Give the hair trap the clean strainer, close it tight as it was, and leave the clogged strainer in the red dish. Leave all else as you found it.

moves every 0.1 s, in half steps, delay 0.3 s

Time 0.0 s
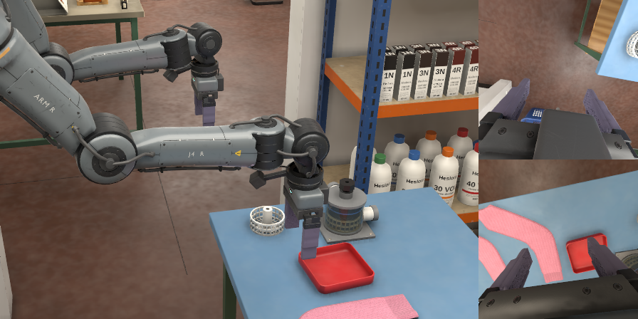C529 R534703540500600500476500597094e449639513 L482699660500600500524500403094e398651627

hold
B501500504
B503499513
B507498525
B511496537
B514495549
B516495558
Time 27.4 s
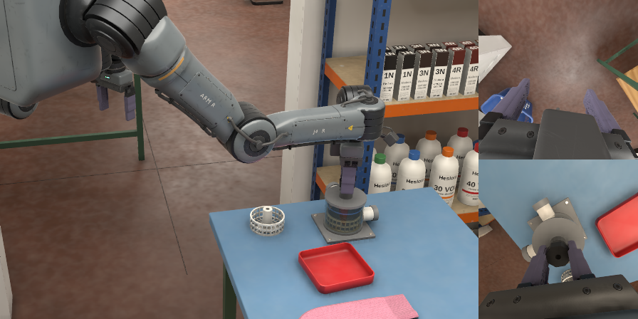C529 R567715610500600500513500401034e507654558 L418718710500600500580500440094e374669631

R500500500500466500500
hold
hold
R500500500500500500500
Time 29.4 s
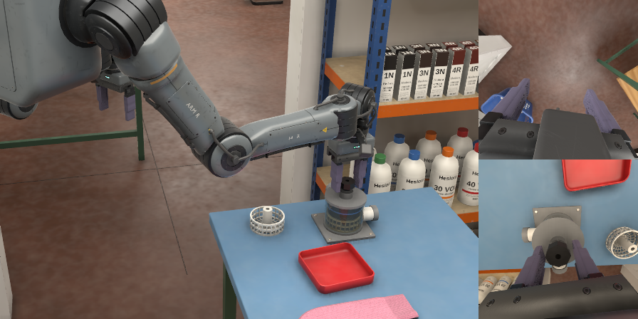C529 R567715611500600500404500473047e496661558 L418718710500600500580500440094e374669631

R500500500500610500500
R500500500500608500500
R500500500500608500500
R500500500500610500500
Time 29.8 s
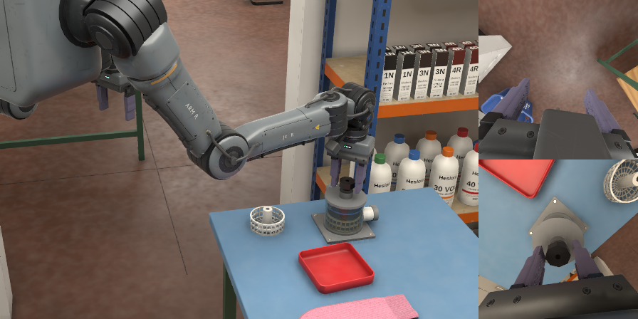C529 R567715611500600500415500553047e494662557 L418718710500600500580500440094e374669631

R500500500498610501500
R500500500498610501500
R502500499499610498500
R502500499499608498500
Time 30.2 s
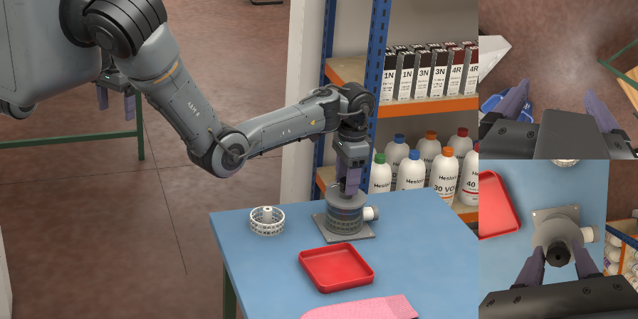C529 R567715610500600500482500598047e494662558 L418718710500600500580500440094e374669631

R500500500500608500500
R501498502500610500500e513480527
R500500500500610500500
R500500500500608500500
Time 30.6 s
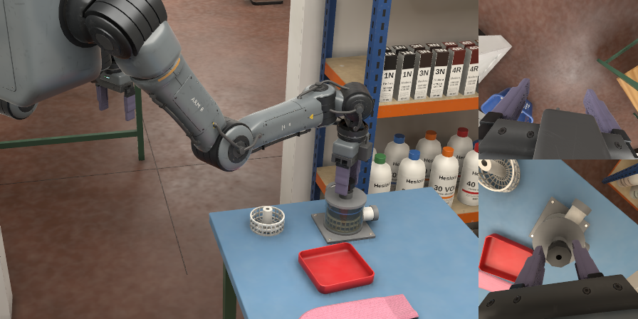C529 R567715610500600500561500579047e496660560 L418718710500600500580500440094e374669631

R500500500500608500500
R500500500500610500500e506484521
R498500501498610501500e502496506
R499500498498606501500e500500497
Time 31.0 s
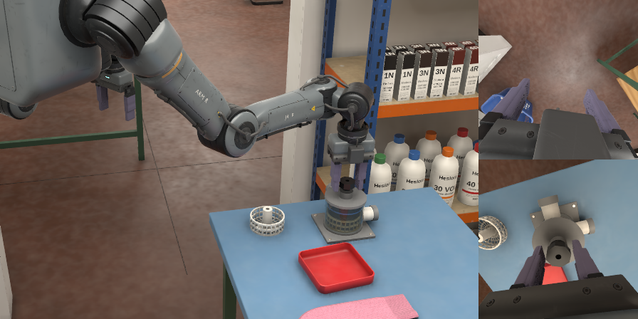C529 R567715610500600500600500508047e498656566 L418718710500600500580500440094e374669631

R502500499500586500500e500500500
R500500500500564500500e500502500
R500500500500534500500
hold
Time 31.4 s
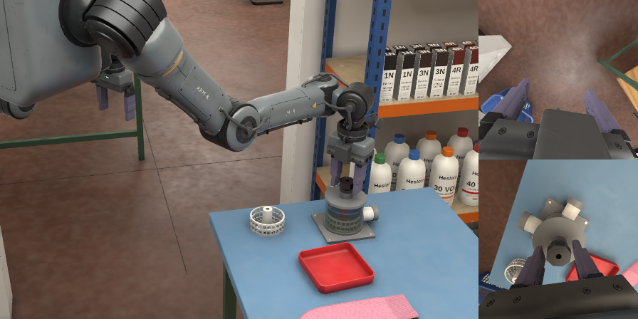C529 R567715610500600500575500434047e499654569 L418718710500600500580500440094e374669631

hold
R500500503500500500460
R498500501500500500460
R500500500500500500460
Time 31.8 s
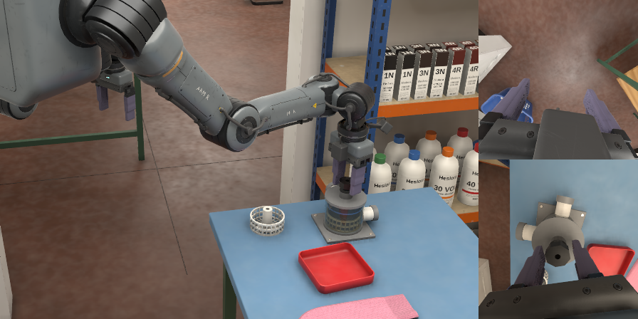C529 R567715610500600500559500419047e499654569 L418718710500600500580500440094e374669631

hold
hold
R500500500500500500465
hold
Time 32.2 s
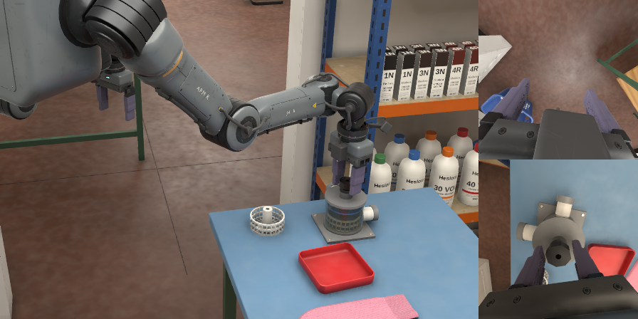C529 R567715610500600500559500419040e499654569 L418718710500600500580500440094e374669631

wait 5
R500500500500476500500
R500500500500450500500
R500498500500424500500
R500498500500404500500
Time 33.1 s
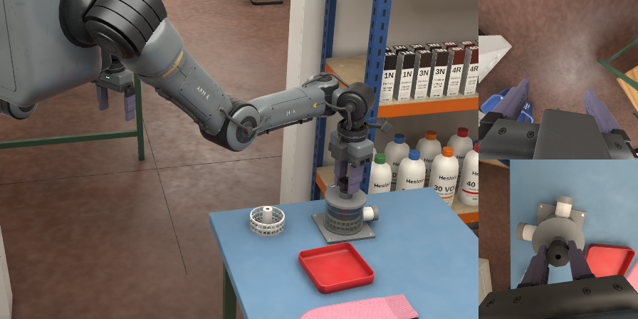C529 R567715610500600500560500420034e499654569 L418718710500600500580500440094e374669631

R500498500500394500500
R500498500500392500500
R498498501500394500500
R498498501500394500500
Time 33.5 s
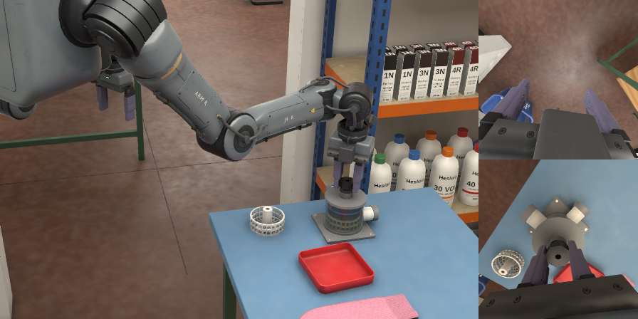C529 R567715610500600500595500470034e498657565 L418718710500600500580500440094e374669631

R498498501500392500500
R498498501500392500500
R498498501500392500500
R498498501500394500500
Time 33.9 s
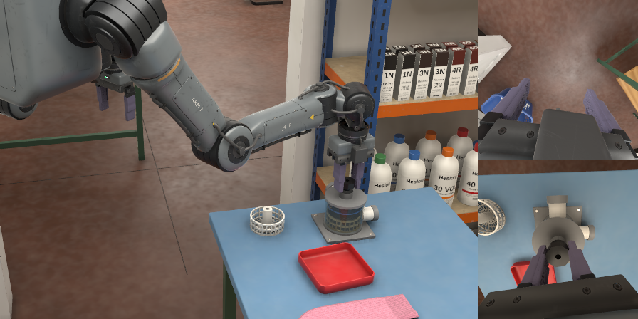C529 R567715610500600500582500557034e495660559 L419718710500600500580500440094e374669631

R498498501500394500500
R498498501500392500500
R498498501500392500500
R497498500500392500500
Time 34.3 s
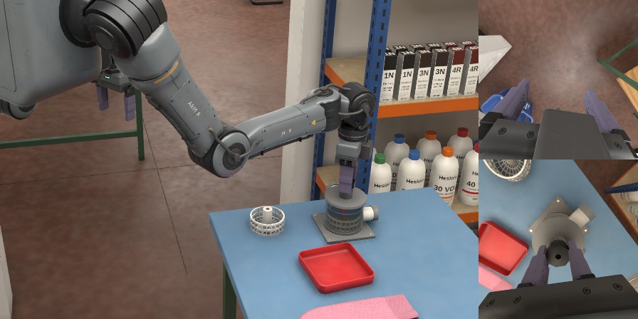C529 R567715610500600500526500597034e494662558 L419718710500600500580500440094e374669631

R497498500500394500500
R497498500500394500500
R497498500500394500500
R499498498500394500500
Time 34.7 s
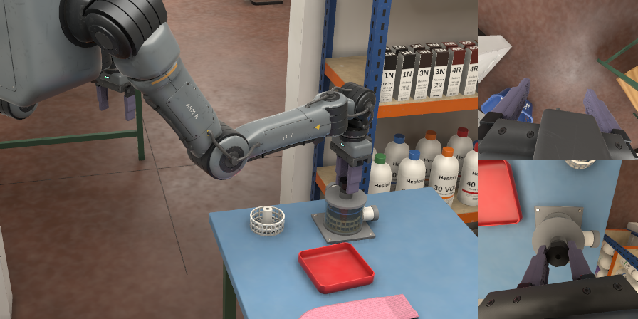C529 R567715610500600500447500585034e494662557 L419718710500600500580500440094e374669631

R499498498498394501500
R499498498498394501500e522484509
R499498498500394500500
R499498498498394501500
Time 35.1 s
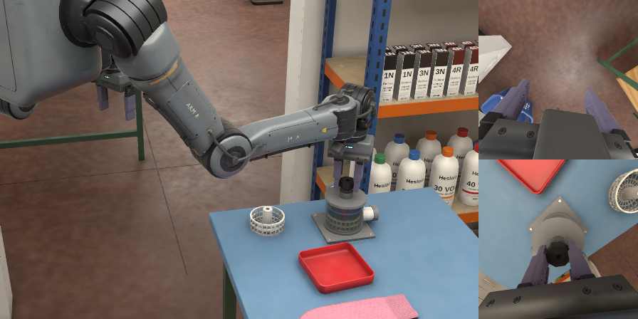C529 R567715611500600500402500521034e495661557 L419718710500600500580500440094e374669631

R499498498498394501500
R500498500500394500500
R500498500500394500500
R500498500498394501500e527480502
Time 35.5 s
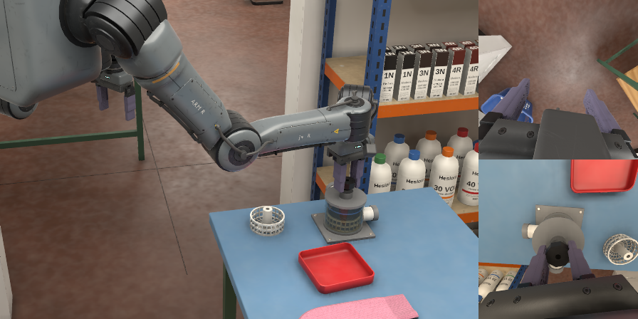C529 R567714611500600500417500444034e500658559 L419718710500600500580500440094e374669631

R500498500500394500500e513490500
R500498500500394500500e503498500
R500498500500394500500e498500501
R500498500500398500500e498500501
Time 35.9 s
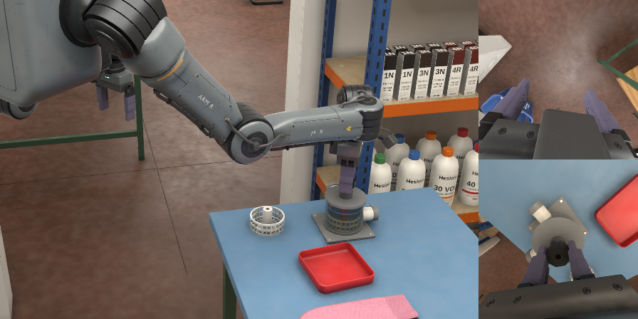C529 R567714610500600500484500401034e506654559 L418718710500600500580500440094e374669631

R500498500499416498500e501500502
R500498500500438500500e501500502
R500496500500466500500
R500494500e492504506
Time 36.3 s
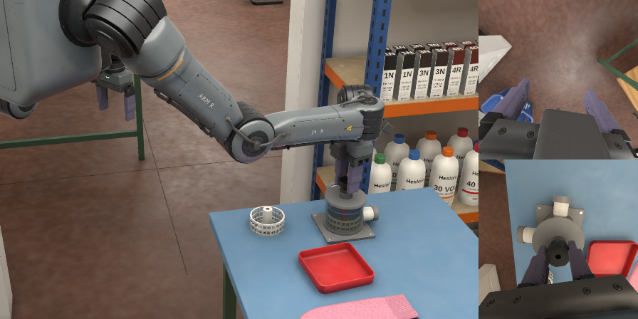C529 R567714610500600500563500422034e506654559 L418718710500600500580500440094e374669631

R500496500e491504504
hold
hold
R500500500500500500500
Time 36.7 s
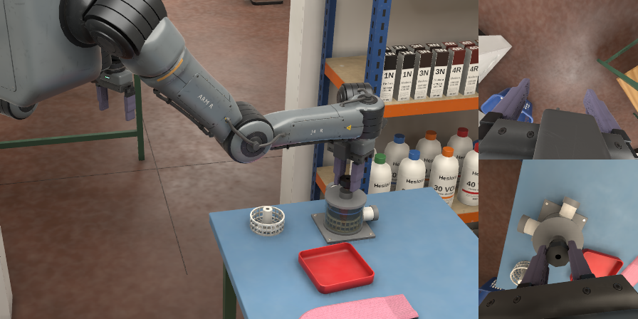C529 R567713610500600500574500432034e506654559 L419718710500600500580500440094e374669631

R500498500
R500492500
R499484498500504500500e484506512 L500500500
R484478492500522500500e455522520
R461478479500546500500e425534524
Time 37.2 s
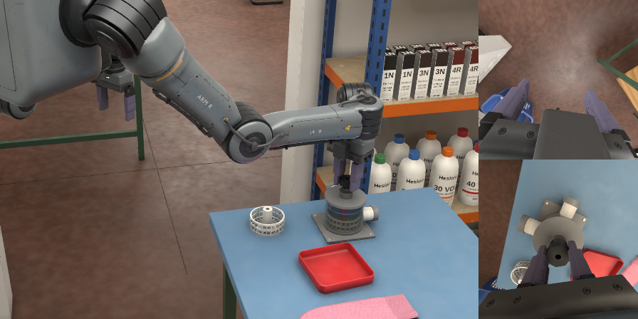C529 R567713610500600500574500432034e505654560 L418718710500600500580500440094e374669631

R436486463500568500500e398546518
R421498450498584501500
R412514444498594501500
R416530446498596501500
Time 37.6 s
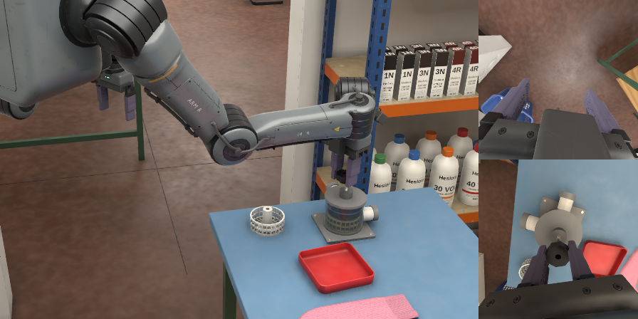C529 R563709608500600501561500421034e496658564 L419718710500600500580500440094e374669631

R429554456498594501500
R447576467500592500500
R466592478500594500500
R481596489500590500500
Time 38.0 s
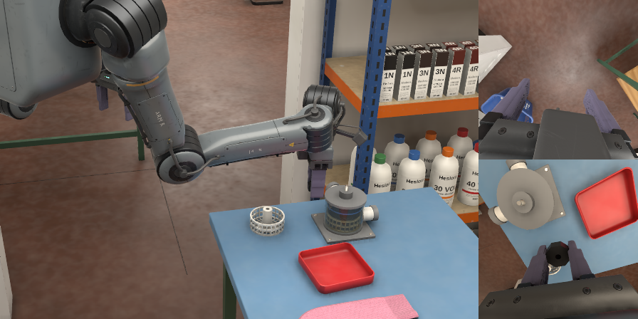C529 R545711597500600500497500400034e472668560 L418718710500600500580500440094e374669631

R494586495500566500500
R499568498502540499500
R500546500502520499500
R500528500
